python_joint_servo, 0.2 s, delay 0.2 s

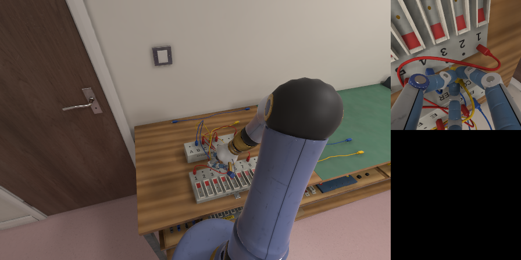R joints 33 17 6 130 46 39 -112, 426 -58 880, 27 40 -88, 62 62 48, 4, tips 0 -6 144, 10 2 146, -13 5 147. Torso joints 480. Base. Head -15 44. Camera 19 129 1509, 70 -19 -69, -26 -97 0
arm.servo_j([0.575, 0.297, 0.097, 2.273, 0.801, 0.686, -1.955])
arm.gripper.move(0.004)
arm.move_thumb(0.000, -0.006, 0.144)
arm.move_index(0.010, 0.002, 0.146)
arm.move_middle(-0.013, 0.005, 0.147)
torso.move(0.480)
base.move(0.000, 0.000, 0.000)
head.move(-0.264, 0.766)

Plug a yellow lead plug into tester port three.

arm.servo_j([0.621, 0.307, 0.114, 2.283, 0.862, 0.700, -2.079])
arm.gripper.move(0.001)
arm.move_thumb(0.000, 0.004, 0.138)
arm.move_index(-0.011, -0.007, 0.132)
arm.move_middle(0.008, -0.004, 0.134)
